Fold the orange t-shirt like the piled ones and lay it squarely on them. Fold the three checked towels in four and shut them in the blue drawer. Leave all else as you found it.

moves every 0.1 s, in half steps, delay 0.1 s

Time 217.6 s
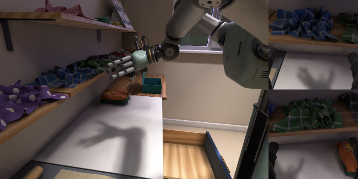C518 R492533486407533518519499598120t500430646i523603629m500568647r477603629e576457525 L480533421407533516517500599120t500570645i523397629m500432647r477398629e540474344

R498496527496504491500t500508499m500490499 L496496529498496490500t500492499m500510499
R497496525498504490500t500507500m500490500 L494496528500496490500t500493500m500510500e496486536
R495496524498504492500t500506500m500490500e513514530 L493498526500496492500t500494500m500510500e499482535
R495496524498504492500t500507500m500489500e512522534 L493498526498498492500t500494500m500511500e500482537
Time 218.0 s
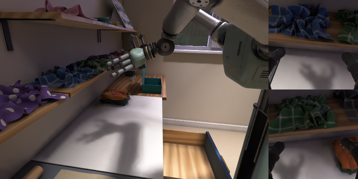C518 R491533492410540520522500598097t500440645i523603629m500555646r477603629e580457531 L478533427409540513514499599097t500560645i523397629m500445646r477398629e539472352

R495498526498504490500t500508500m500489500e511520532 L491496526498498490500t500492500m500512500e501482534
R495496524496502491500t500508499m500489500 L491496526498496490500t500492500m500512500
R495498522496502493500t500508499m500489500 L493498524498496490500t500491500m500512500
R492496520498504492500t500509500m500488500 L493498522500496492500t500491500m500511500
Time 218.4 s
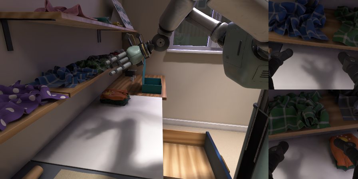C518 R489533497414546521524501597076t500448645i523603629m500542646r477603629e583461538 L476533433412546510511500599076t500552645i523397629m500459647r477398629e539468360

R492496518498504490500t500509500m500488500 L490498521500496492500t500491500m500511500
R492496518498504490500t500509500m500488500 L490498521498496490500t500491500m500512500e500496529
R492496518498504492500t500509500m500489500 L490498521498496490500t500491500m500511500e503488532
R492498518498504492500t500510500m500495500 L490498521500496492500t500491500m500505500e504488530
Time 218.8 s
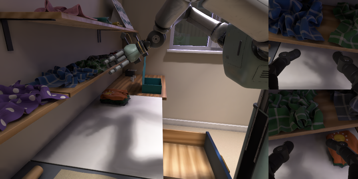C518 R487533502418552523527501596053t500457645i523603629m500528647r477603629e584461540 L473533438415552507508500600053t500543645i523397629m500472647r477398629e539467366

R491498516498504490500t500511500m500496500 L490496521500498492500t500490500m500504500e504490530
R491498516498504490500t500512500 L490496519498498490500t500489500
R491496514498504492500t500512500 L489498517498496490500t500488500
R490498512496504493500t500503499i500499501m500493498r500499501 L489500517500496490500t500496499m500507498
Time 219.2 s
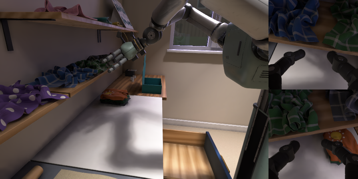C518 R485533506422558524530500595035t500469645i523603629m500521647r477603629e585461540 L471533443419558505506500600035t500532645i523397629m500479647r477398629e540464372

R488498513496504491500t500512496i500496503m500479492r500497503 L487498517500496492500t500487496i500503502m500521492r500504504
R488498513498504490500t500502500i500499500m500501500r500499500 L487498517500496492500t500497499i500500499m500499500r500499500
R490498510498504490500t500501500i500501499m500503501 L489500515500496490500t500497500i500499499m500498501
R490500508496502491500t500500502m500511504r500502498 L487500513500498490500m500489504
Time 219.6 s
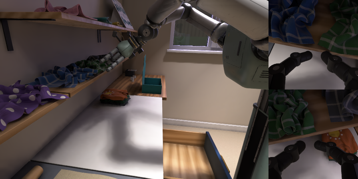C518 R482533509427564525533500594013t500478643i523600631m500509643r477601631e584461540 L468534447423564502503500600013t500522643i523400631m500491643r477399630e539466377

R488500509496502491500 L487500513500498490500t500500501
R486502511496504491500 L487502515500496490500r500498498
R486502511496504491500 L487502515500496490500
R486504511496504491500 L487502513500496492500
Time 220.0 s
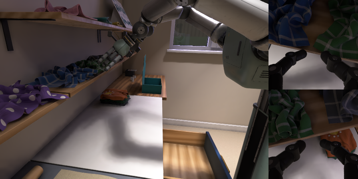C518 R479534512433570525535501594024t500478645i523603629m500519646r477603629e582462538 L464534450429570500500500600024t500522645i523397629m500481647r477399631e539467383

R486504509498504492500 L487502513500496492500
R485504507498504492500 L486504511500496490500
R485504507496504491500 L486504509500498490500
R483504508496504491500 L486506511500498492500
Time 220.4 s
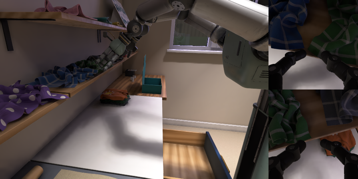C518 R475536515438575525538500593024t500478645i523602629m500520647r477603629e579463536 L461535453434575498497500600024t500522645i523397629m500480647r477399631e539469390

R485504505496504491500 L486504511500496492500
R487504505496502491500 L486504509500496492500
R488504503498502492500 L489504506500498492500
R490504502499502494500 L493502504501498494500
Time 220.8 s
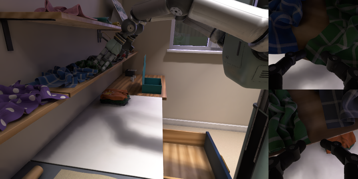C518 R471537516445580524540501592024t500478645i523602629m500520647r477603629e576464532 L457537456440580497495500600024t500522645i523397629m500480647r477399631e540472397

R494500499 L496500499499498496500
R498498498 L500500498
R502498498500502500500
hold
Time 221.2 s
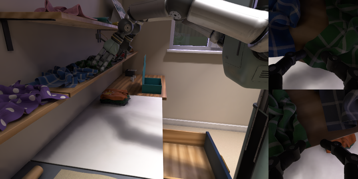C518 R469538517447582524541500591024t500478645i523602629m500520647r477603629e574465530 L456538457443582496494501600024t500522645i523397629m500480647r477399631e541474402

R502498498500500500500
hold
hold
hold
L503498495
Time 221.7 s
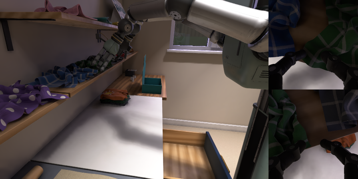C518 R469538517448582524541500591024t500478645i523602629m500520647r477603629e573465530 L456538457443582496494501600024t500522645i523397629m500480647r477399631e541474402

R501496496 L502498491
hold
hold
R503498497
